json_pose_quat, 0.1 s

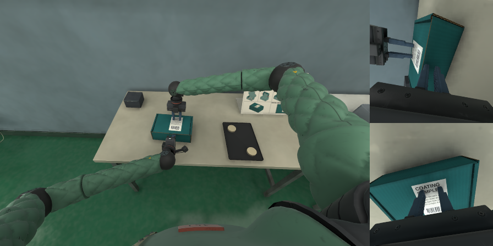R 775 -101 877, -13 4 -99, -31 -95 0, 30. L 648 -58 848, 87 -29 -40, -38 13 -91, 13. Base. Head -12 48. Camera 141 -17 1553, 65 -14 -75, -21 -98 0
{"right": {"position": [0.775, -0.101, 0.877], "rotation": [0.010, -0.985, 0.158, 0.065], "gripper": 0.030}, "left": {"position": [0.648, -0.058, 0.848], "rotation": [0.320, -0.491, 0.679, -0.443], "gripper": 0.013}, "base": [0.000, 0.000, 0.000], "head": [-0.211, 0.838]}

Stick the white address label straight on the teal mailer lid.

{"right": {"position": [0.747, -0.092, 0.871], "rotation": [0.012, -0.985, 0.158, 0.070]}, "left": {"position": [0.649, -0.058, 0.848]}}
